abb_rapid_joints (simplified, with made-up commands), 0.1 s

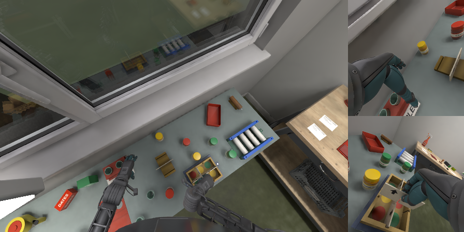R joints -24 29 -59 109 -40 -100 131, 138 -180 915, 5 -6 -100, 45 -89 8, 0, tips 15 38 124, 24 51 126, 6 53 125, -10 43 56. L joints -57 12 -4 125 -9 -32 20, 202 241 953, 0 0 -100, -100 0 0, 96, tips 15 12 123, 21 -106 124, 4 -106 125, -13 -107 122. Torso joints 636. Base. Head 0 69. Camera 216 0 1774, 36 0 -93, 0 -100 0
T_ROB_R: MoveAbsJ [-23.9,28.9,-59.3,109.4,-39.7,-99.8,130.7], v10, fine, tool0;
T_ROB_R: g_MoveTo 0.0;
T_ROB_R: Set_thumb [15.0,38.4,123.6];
T_ROB_R: Set_index [24.2,51.5,125.6];
T_ROB_R: Set_middle [6.2,53.1,124.8];
T_ROB_R: Set_ring [-10.4,42.7,55.8];
T_ROB_L: MoveAbsJ [-57.2,12.1,-4.0,125.3,-9.3,-31.6,19.7], v10, fine, tool0;
T_ROB_L: g_MoveTo 96.0;
T_ROB_L: Set_thumb [15.0,12.0,123.1];
T_ROB_L: Set_index [21.1,-105.7,124.2];
T_ROB_L: Set_middle [4.0,-106.2,125.3];
T_ROB_L: Set_ring [-12.6,-106.9,121.5];
Set_torso [635.7];
Set_base [0.0,0.0,0.0];
Set_head [-0.1,68.8];

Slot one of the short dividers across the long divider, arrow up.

T_ROB_R: MoveAbsJ [-23.9,28.7,-59.0,109.0,-39.6,-99.6,131.1], v20, fine, tool0;
T_ROB_R: Set_thumb [16.1,48.9,119.5];
T_ROB_R: Set_index [22.0,45.3,122.9];
T_ROB_R: Set_middle [5.8,48.1,122.5];
T_ROB_R: Set_ring [-10.4,42.3,56.0];
